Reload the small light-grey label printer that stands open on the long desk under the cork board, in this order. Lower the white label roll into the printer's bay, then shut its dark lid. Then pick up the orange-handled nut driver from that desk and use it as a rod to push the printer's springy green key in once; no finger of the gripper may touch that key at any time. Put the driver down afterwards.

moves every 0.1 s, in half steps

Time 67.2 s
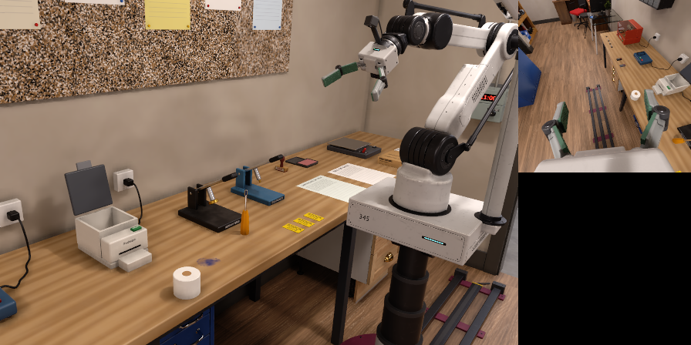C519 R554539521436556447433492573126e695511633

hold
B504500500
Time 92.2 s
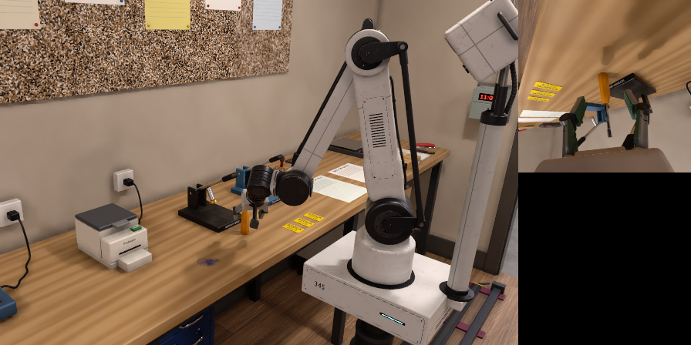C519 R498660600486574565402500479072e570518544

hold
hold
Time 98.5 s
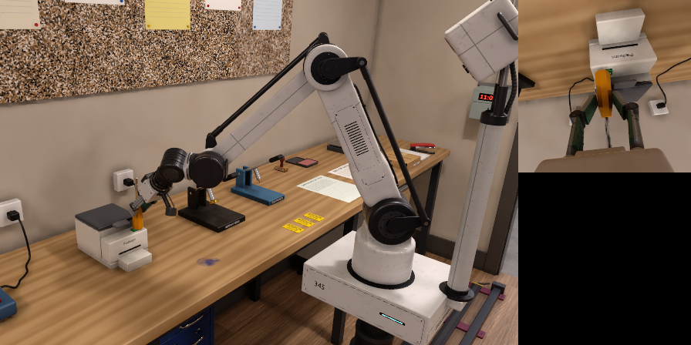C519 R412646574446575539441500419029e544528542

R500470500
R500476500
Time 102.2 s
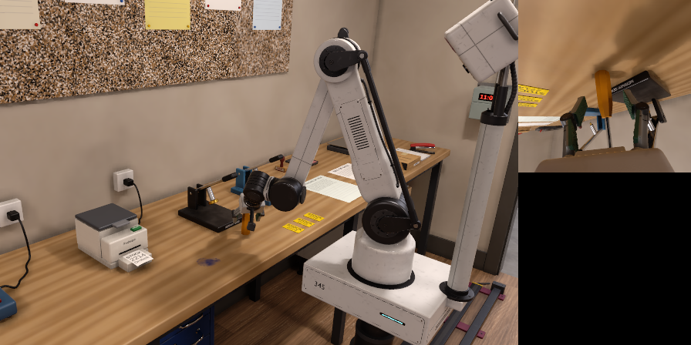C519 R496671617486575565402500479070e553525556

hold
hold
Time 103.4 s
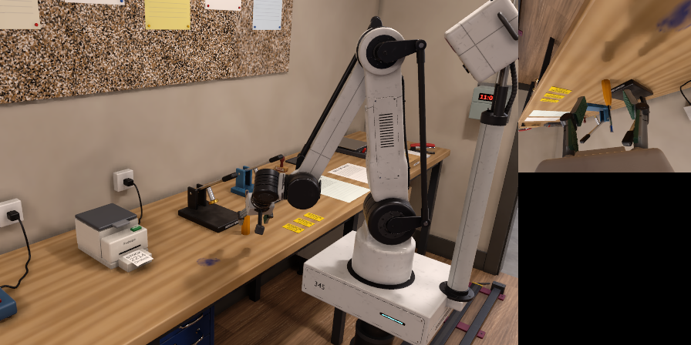C519 R502658585486574565402500479070e576517540

R508492467
hold
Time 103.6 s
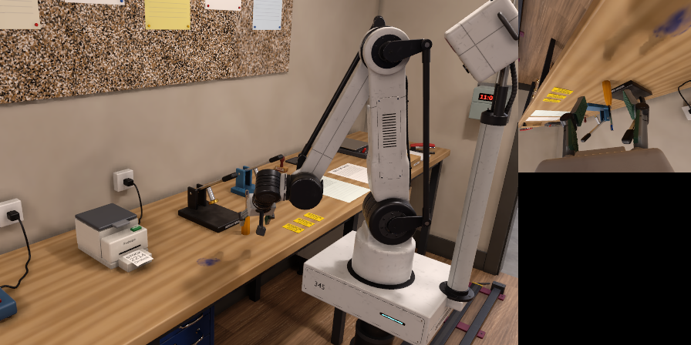C519 R503657583486574565402500479070e578517539

hold
hold
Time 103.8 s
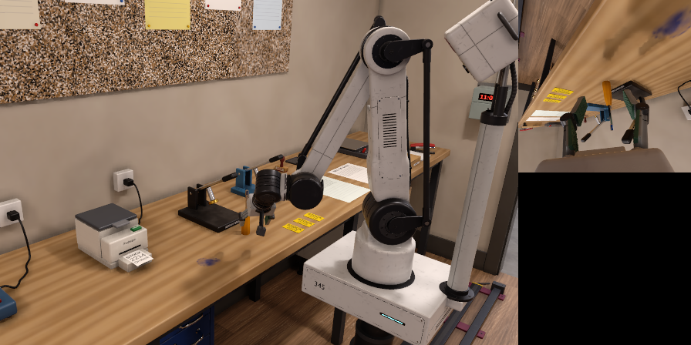C519 R503657582486575565402500479070e579516539

hold
hold
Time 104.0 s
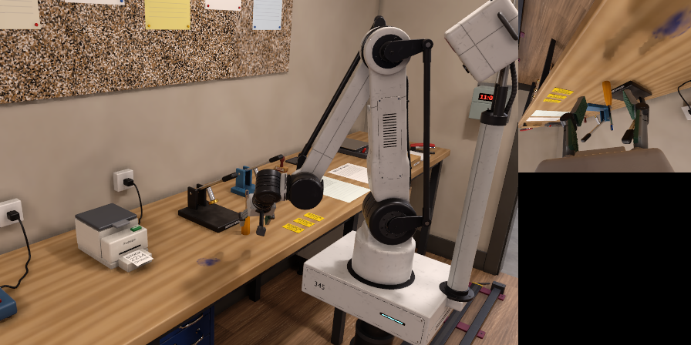C519 R503657582486575565402500479070e579516539

hold
hold
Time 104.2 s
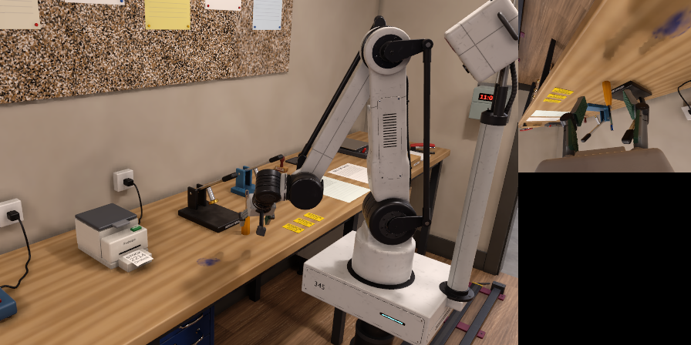C519 R503657582486575565402500479070e579516539

hold
hold
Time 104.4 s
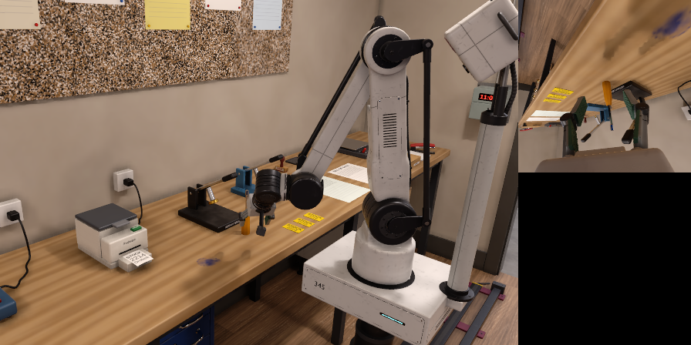C519 R503657582486575565402500479070e579516539

done
